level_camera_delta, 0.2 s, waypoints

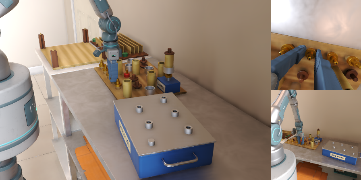R -112 540 1284, 1 100 1, -27 -1 96, 31. Base. Camera 572, 0 43 90, 100 1 0

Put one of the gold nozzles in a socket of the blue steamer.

R500500500500500500469 B500500500
